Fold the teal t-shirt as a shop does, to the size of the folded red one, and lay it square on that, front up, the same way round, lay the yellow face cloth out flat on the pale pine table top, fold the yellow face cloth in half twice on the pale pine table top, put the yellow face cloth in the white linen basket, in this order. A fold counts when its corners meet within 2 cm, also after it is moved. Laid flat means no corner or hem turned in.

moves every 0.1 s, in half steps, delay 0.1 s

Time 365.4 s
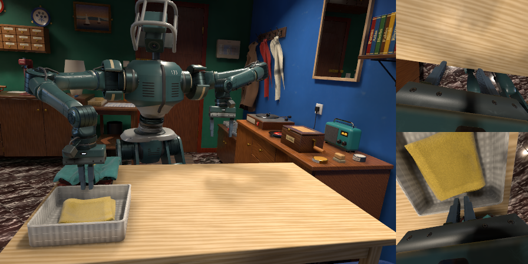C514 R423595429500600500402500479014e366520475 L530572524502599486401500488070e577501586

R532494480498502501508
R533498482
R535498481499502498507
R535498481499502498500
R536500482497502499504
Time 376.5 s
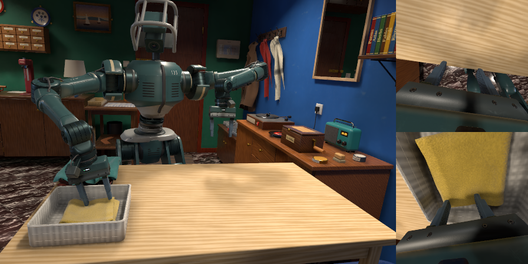C514 R431604427519598510406521473057e371528473 L530572524502599486401500488070e577502586

hold
R503502501502502499500
R504502500502504499500
R506502499502506499500
R509502500500506500500
R510502501500506500500
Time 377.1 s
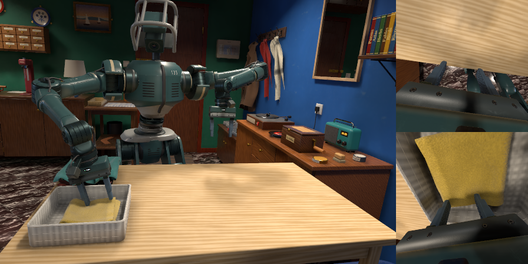C514 R432604426520597511405522476057e372529473 L530572524502599486401500488070e577502586

R510500501500506500500
R511502499500508500500
R512502500500508500500
R510502501500506500500
R509500500500506500500
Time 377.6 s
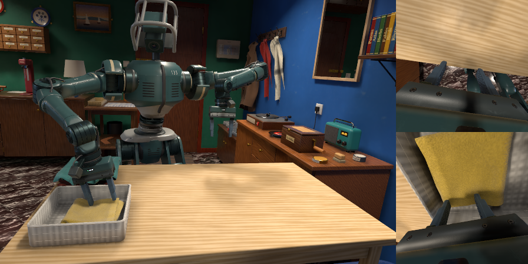C514 R435604427520598509404521482057e373529472 L530572524502599486401500488070e577502586

R511500499502506499500
R509502500501506497500
R507502501499504498500
hold
R503502501500502500500
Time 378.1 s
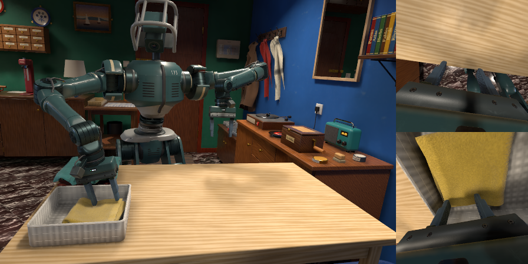C514 R437604427521597508403522487057e374529472 L530572524502599486401500488070e577502586

hold
hold
hold
R500500500500498500500
hold
R502500499
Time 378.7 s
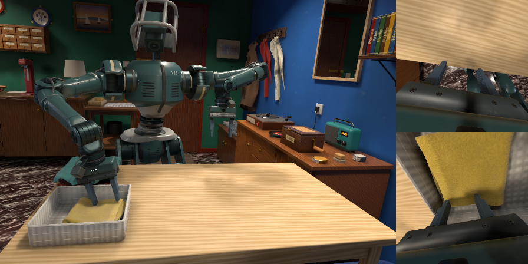C514 R437604427520598508403521487057e374529472 L530572524502599486401500488070e577502586

R504500500
R505500502
R505502502
R504502500
R504502500
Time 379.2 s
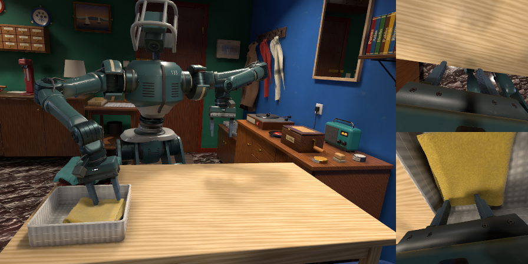C514 R438604427520598508403521487057e374529472 L530572524502599486401500488070e577502586

hold
R503500501
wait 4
R500498500
R500494500
R500490500
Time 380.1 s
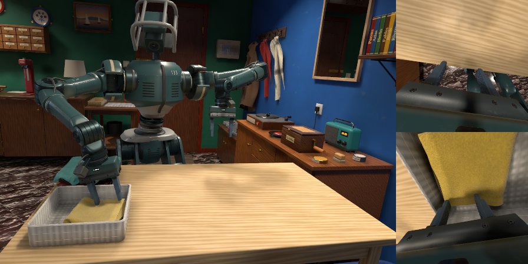C514 R439604427520598508403521487057e375528472 L530572524502599486401500488070e577502586

R500484500
R502482499
R502482499
R500482500
R497482499499500503500
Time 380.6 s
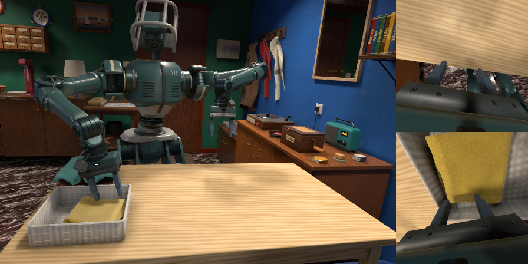C514 R439599427521598508403521487057e374527472 L530572524502599486401500488070e577502586

R497482499497498504500
R497482499497498504500
R497482499498500505500
R497484499
R499488498499498503500
